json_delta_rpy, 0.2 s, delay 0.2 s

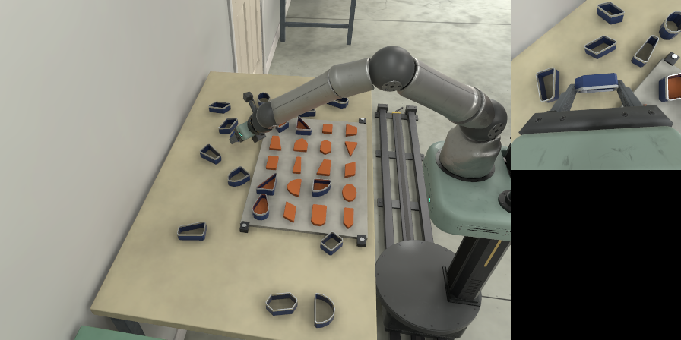R 728 -30 55, 50 -45 -74, -67 -74 0, 77. Base. Camera 441 1004 915, 17 -70 -69, -98 -19 -5

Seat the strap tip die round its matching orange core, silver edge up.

{"arm": {"position": {"x": -18.7, "y": 13.7, "z": 4.6}, "rotation": {"roll": 2.8, "pitch": 3.8, "yaw": 2.5}, "grip": 0.60}}
